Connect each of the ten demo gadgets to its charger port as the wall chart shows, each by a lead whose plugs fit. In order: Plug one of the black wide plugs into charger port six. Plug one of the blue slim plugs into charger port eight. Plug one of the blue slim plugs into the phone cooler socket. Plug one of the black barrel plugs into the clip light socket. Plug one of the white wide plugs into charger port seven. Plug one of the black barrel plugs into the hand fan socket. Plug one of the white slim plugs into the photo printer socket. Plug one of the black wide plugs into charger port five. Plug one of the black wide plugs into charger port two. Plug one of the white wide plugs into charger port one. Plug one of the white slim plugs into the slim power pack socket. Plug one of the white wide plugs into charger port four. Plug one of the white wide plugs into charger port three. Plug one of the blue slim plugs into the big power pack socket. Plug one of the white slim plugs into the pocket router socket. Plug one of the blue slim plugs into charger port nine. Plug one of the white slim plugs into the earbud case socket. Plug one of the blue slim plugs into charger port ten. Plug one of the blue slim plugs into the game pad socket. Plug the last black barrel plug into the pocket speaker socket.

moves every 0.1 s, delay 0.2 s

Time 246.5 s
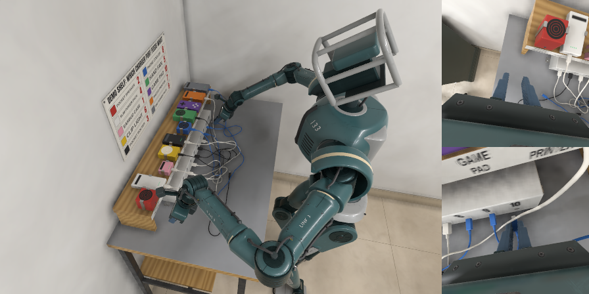C545 R495761553445583511521501598012e593684556 L463719380459590510524500597028e534667316

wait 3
R498500505499502492500
R496500509498504486500e477494494
R495499506498503489500
R495499503
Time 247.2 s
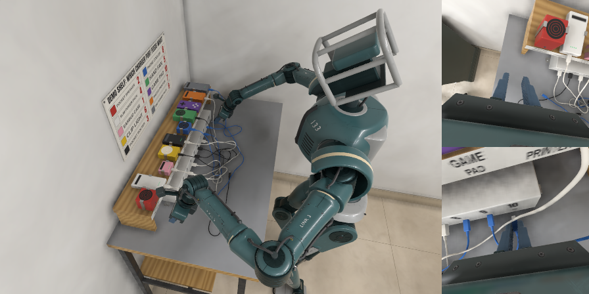C545 R494761554454588511524500597012e589683555 L463719380459590510524500597028e534667316

R496500501
R495500501
R496500501500500500500
R497499501
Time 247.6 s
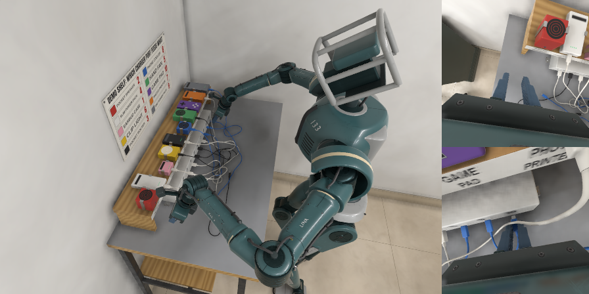C545 R492761555458590511525500597012e586683553 L463719380459590510524500597028e534667316

R497498501
hold
R497498499
R497499498
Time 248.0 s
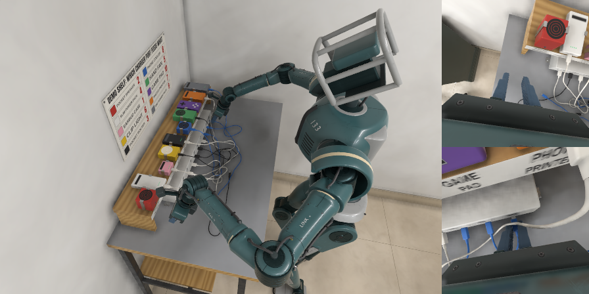C545 R492761556459590511525500597012e585683553 L463719380459590510524500597028e534667316

R497500498
R498502499
R498502500
R499502502
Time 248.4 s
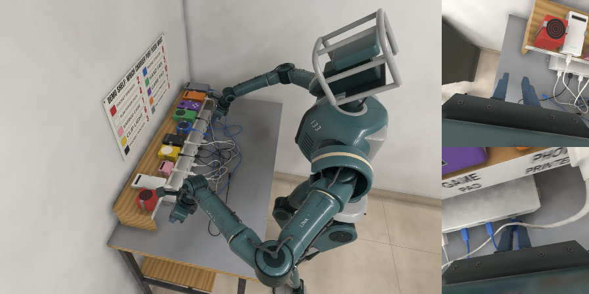C545 R491761555458590511525499597012e585684553 L463719380459590510524500597028e534667316

R499501502
R499500503
R499499503
R498498502
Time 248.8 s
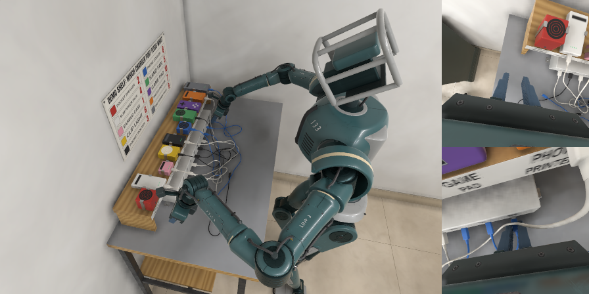C545 R491761555458590511524500597012e585684553 L463719380459590510524500597028e534667316

R498498501
R497499500
R495500501
R492500502
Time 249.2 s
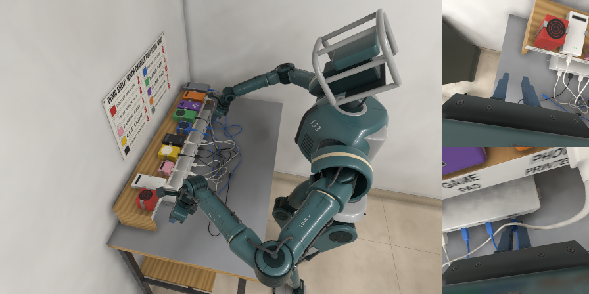C545 R491761556459590511525500597012e585684553 L463719380459590510524500597028e534667316

R491500502
R491500502
R491500502
hold
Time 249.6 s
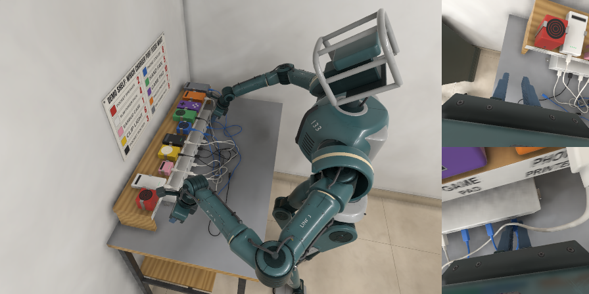C545 R490761556459591511525499597012e583684552 L463718380458590510524500597028e534667316

hold
R498500500
R502500499
hold
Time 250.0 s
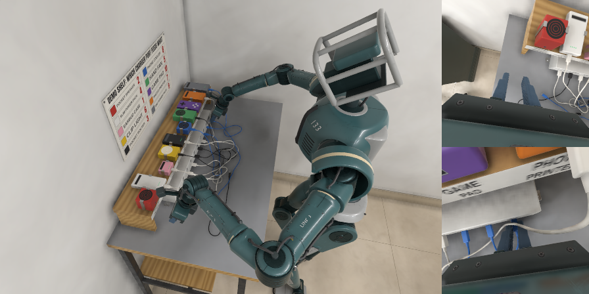C545 R490761556459591511525499597012e583684552 L463719380459590510524500597028e534667316

R502500498
hold
hold
R500500500500500500500
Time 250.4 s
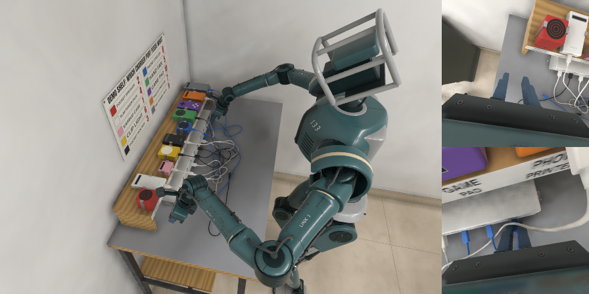C545 R490761556458590511525499597012e584684553 L463719380459590510524500597028e534667316

hold
hold
hold
R501500500500500500513
hold
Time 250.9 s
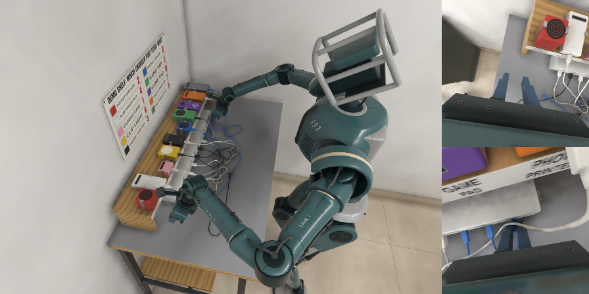C545 R490761556458590511525499597012e584684553 L463719380459590510524500597028e534667316

hold
R500500500
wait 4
R499500500
hold
hold
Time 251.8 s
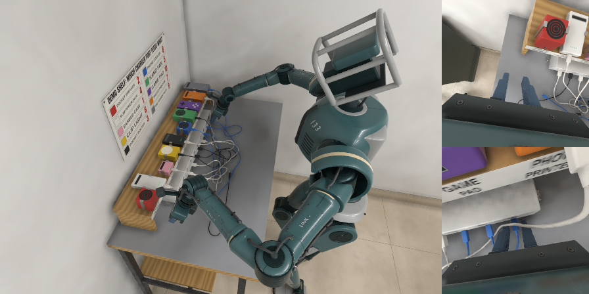C545 R490761556458590512525499597025e584684553 L463719380459590510524500597028e534667316

hold
R508486497
R516472494
R521461494
R522457493499499501500
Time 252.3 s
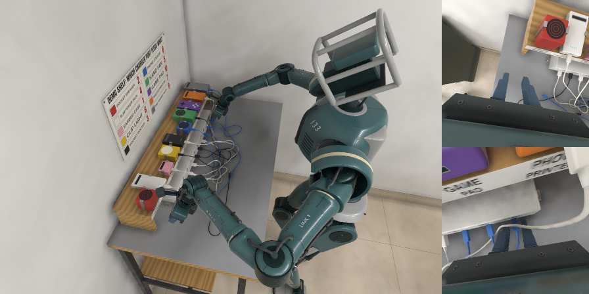C545 R492757555458590512525499597025e588681555 L463719380459590510524500597028e534667316

R523452490499498502500
R523451485500497502505
R519457471500493501500
R512467456500488501500
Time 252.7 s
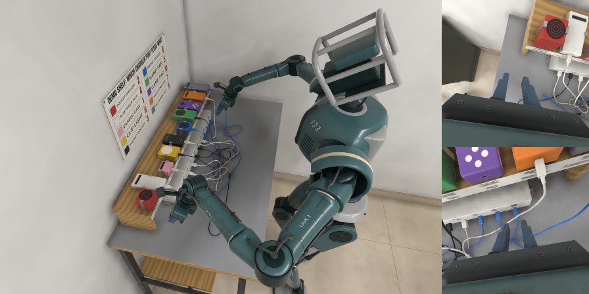C545 R502738552455589510523500597025e601673560 L463719380459590510524500597028e534667316

R504481445500484501500e496494500
R499491439500482501500
R496497436499482500500
R496499436499482500500
